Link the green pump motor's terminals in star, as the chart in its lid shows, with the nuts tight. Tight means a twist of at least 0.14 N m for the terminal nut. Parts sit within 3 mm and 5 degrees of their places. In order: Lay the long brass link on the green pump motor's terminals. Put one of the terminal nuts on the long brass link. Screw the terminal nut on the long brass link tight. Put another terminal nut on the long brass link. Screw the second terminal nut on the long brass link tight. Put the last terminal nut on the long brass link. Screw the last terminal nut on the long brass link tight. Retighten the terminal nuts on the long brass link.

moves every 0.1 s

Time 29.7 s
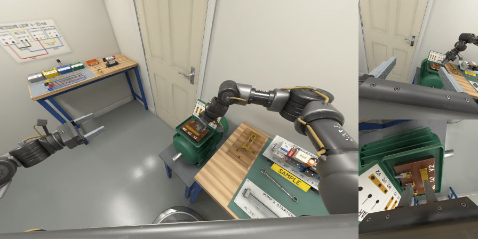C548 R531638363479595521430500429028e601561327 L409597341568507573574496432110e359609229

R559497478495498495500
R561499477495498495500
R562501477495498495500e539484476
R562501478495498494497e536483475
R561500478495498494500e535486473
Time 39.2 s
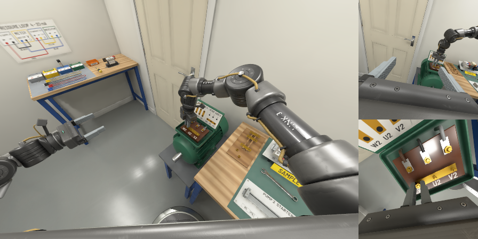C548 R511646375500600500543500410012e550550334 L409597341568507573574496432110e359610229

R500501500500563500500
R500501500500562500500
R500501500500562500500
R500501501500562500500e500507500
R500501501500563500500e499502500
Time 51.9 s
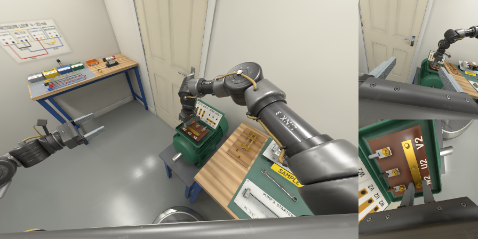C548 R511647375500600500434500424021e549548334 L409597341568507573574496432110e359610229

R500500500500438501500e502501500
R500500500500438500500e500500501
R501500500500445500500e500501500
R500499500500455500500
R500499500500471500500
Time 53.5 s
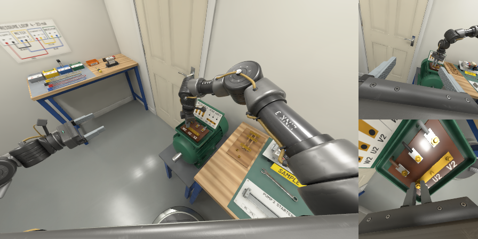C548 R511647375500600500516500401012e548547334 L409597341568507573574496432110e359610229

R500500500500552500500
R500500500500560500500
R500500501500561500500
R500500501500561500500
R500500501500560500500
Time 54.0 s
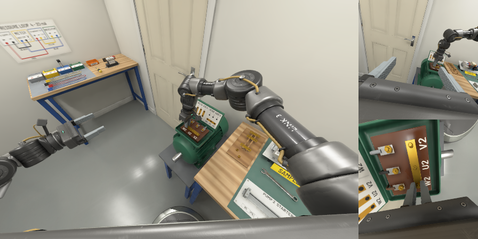C548 R511647375500600499426500433012e550554334 L409597341568507573574496432110e359610229

R500500501500561500500e502509500
R500500501500561500500e501502500
R501500501500561500500e501499501
R501500501500561500500e502499500
R501500501500561499500
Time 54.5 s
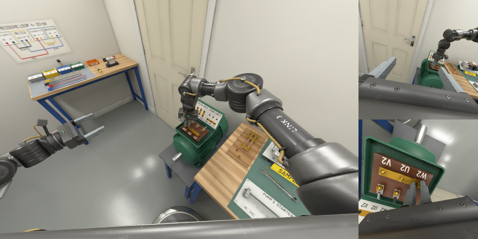C548 R511647375499600500404500529012e552556334 L409598341568507573574496432110e360610229

R501500501500561499500e498500500
R501500501500560499500e498499500
R501500501500561499500e499497499
R501500501500561499500e499500499
R501500501500561499500e499499499
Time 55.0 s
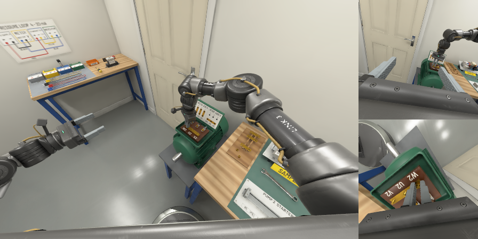C548 R511647375500600500474500597012e551556334 L409597341568507573574496432110e359610229

R502500501500561500500e501499501
R502500501500561500500e501499501
R502500501500561499500e499500499
R502500500500560499500e499501500
R501500500500561499500e499500499
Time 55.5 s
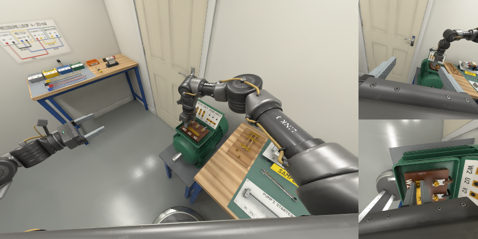C548 R511647375500600500569500572012e551556334 L409598341568507573574496432110e359610229

R501500500500560500500e501499501
R501500500500561500500e500500501
R501500500500561500500
R501500500499561500500
R501500500499548500500
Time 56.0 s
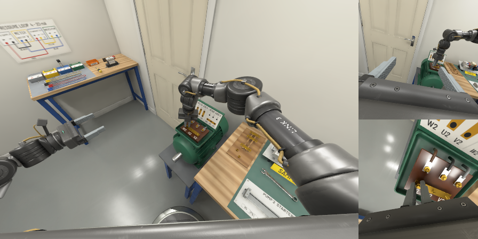C548 R511647375500600500598500479012e552558334 L409597341568507573574496432110e359610229

R501500500500527500500
hold
hold
hold
R501500500500499500510
R501500500500499500509
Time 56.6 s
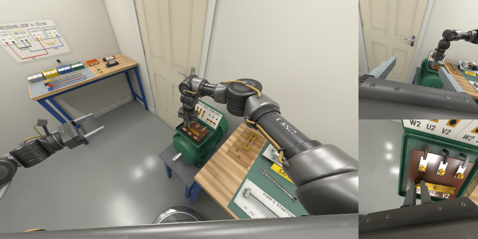C548 R512647375500600500594500465016e552560334 L409597341568507573574496432110e359610229

hold
R499500500500500500500
R499500500500488500500
R499500499500465500500
R500499500500447500500e498486500
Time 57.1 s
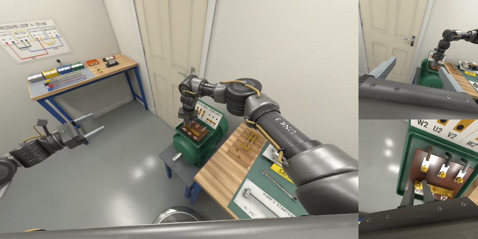C548 R511647375500600500599500483021e551559334 L409597341568507573574496432110e359610229

R500499500500439500500
R501500500500438500500
R501500499500438500500
R501500500500438501500
R500500500500438501500e496482500
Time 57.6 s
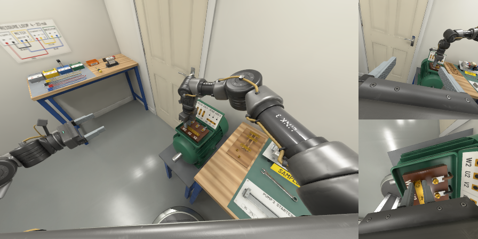C548 R512647375500600500564500576021e550553334 L409598341568507573574496432110e359610229

R500500500500438500500
R500499500501438500500e498492500
R500499499500438500500
R501500500500438500500e501502501
R500500500500438500500e500503501
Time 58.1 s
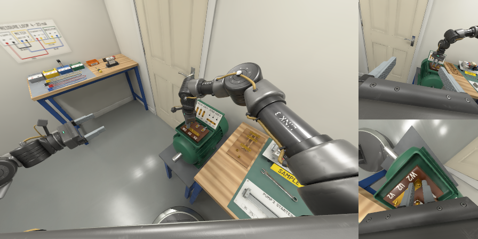C548 R511648375500600500466500594021e549548334 L409598341568507573574496432110e359610229

R500500500500438501500
R500500500500438500500e500500501
R500500500500437500500e499500501
R500500500500438500500e500502501
R501499500500438501500e502498501
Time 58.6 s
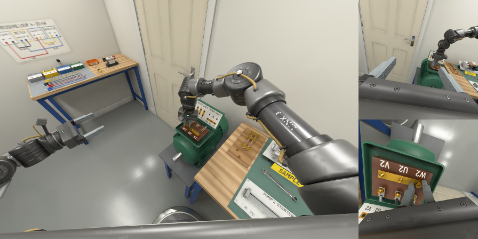C548 R511647375500600500402500517021e549548334 L409597341568507573574496432110e359609229

R501500500500438501500e501498501
R501500500500438500500e500499501
R500501499501438500500e500501500 Le499500500
R499500500500438500500e500502501
R500498501500438501500e500499500 Le501496499
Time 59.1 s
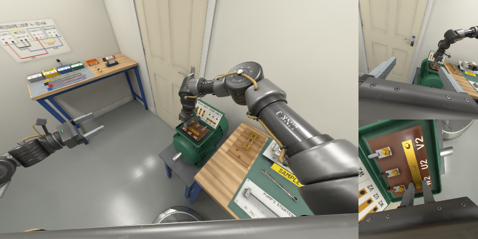C548 R512647375500600500436500424021e549548334 L409597341568507573574496432110e359609229

R500501500500438500500e499501501
R501499500501444501500e501499500
R500501499500454500500 Le500500500
R500499500500471500500
R500501499500486500500
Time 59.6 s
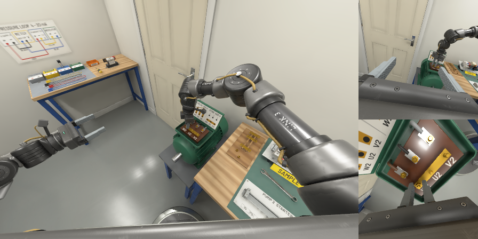C548 R511648375500600500514500401021e548549334 L409598341568507573574496432110e359610229

hold
hold
R501500500500500500479
hold
hold
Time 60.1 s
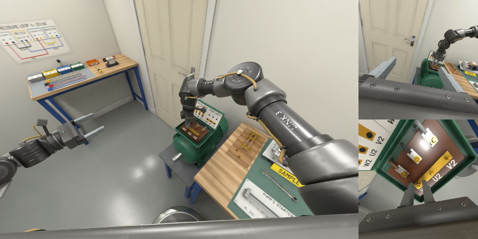C548 R511647375500600500517500402021e549548334 L409597341568507573574496432110e359609229

hold
hold
hold
hold
hold
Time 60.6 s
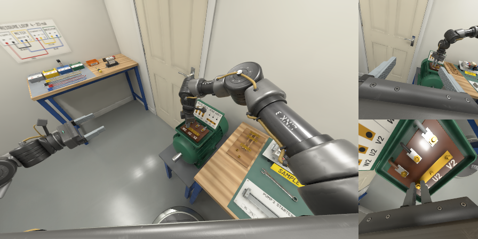C548 R511647375500600500517500402012e549548334 L409597341568507573574496432110e359609229

hold
hold
R500500500500512500500
R500500500500534500500
R500500500500551500500
R500500501500558500500
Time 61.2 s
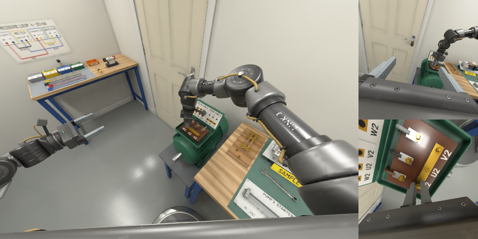C548 R511647375500600500480500402012e550550334 L409597341568507573574496432110e359610229

R500500501500559500500
R500500501500560500500
R500500501500560500500
R500500501500560500500e501508500
R500500501500559500500e500502500
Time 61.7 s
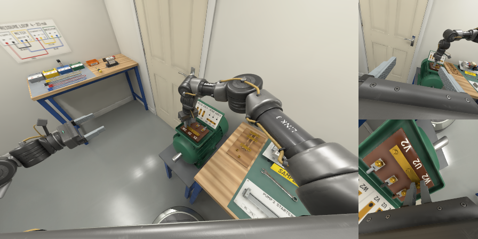C548 R511647375500600500407500464012e551557334 L409597341568507573574496432110e359609229

R501500501500559500500e499497501
R501500501500559500500
R501500501500559500500e500500501
R501500501500560500500e500499501
R501500501500560500500e499497501
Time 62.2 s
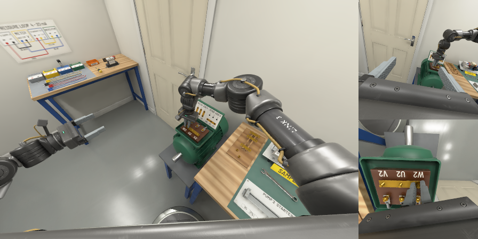C548 R511648375499600500420500559012e552557334 L409598341568507573574496432110e359610229

R501500501500559499500e498499499
R501500501500560499500e498501499
R502500501500560499500e499500499
R502500501500560500500e501501501
R502500501500560500500e501501501
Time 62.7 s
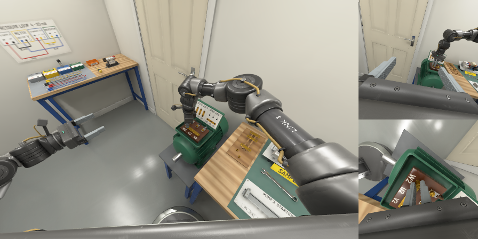C548 R511648375500600500507500600012e552557334 L409598341568507573574496432110e359610229

R502500500499559500500e499499501
R502500500499559500500e498498501
R502500500499559500500e500499500
R502500500500560499500e499501500
R501500500500560499500e499502499
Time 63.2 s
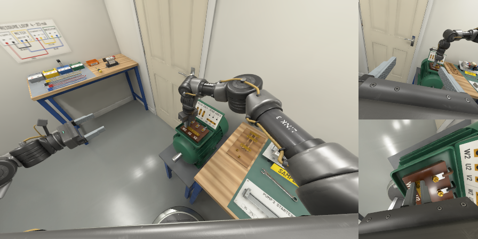C548 R511648375499600500588501548012e551557334 L409598341568507573574496432110e359610229

R501500500500559499500
R501500500500560500500e501507500
R501500500500548500500
R501500500500526500500
hold
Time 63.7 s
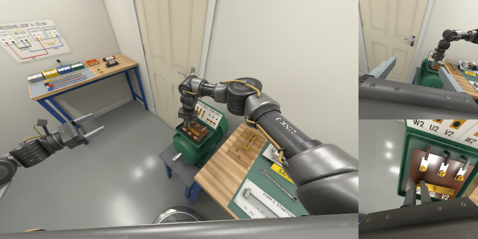C548 R511648375500600500595500468012e552559334 L409597341568507573574496432110e359610229

hold
hold
R501500500500500500510
R501500500500500500509
hold
